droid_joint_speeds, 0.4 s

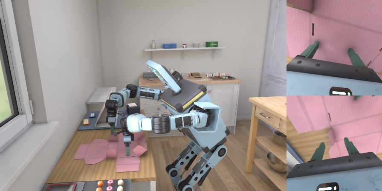R joints 136 20 -105 75 -76 84 -112, 602 -114 894, 1 -1 -100, 26 97 0, 62. L joints 130 18 -107 90 -83 76 -124, 535 59 815, 2 0 -100, -24 -97 0, 94. Torso joints 324. Base. Camera 821 1338 1567, -29 -92 -27, -95 31 -3

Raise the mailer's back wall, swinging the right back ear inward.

[-0.30, -0.19, 0.07, -0.72, 0.30, 0.29, -0.53, 0.49, 0.00, 0.00, 0.00, 0.00, 0.00, 0.00, 0.00, 0.13, 0.000, 0.000, 0.000, 0.000]
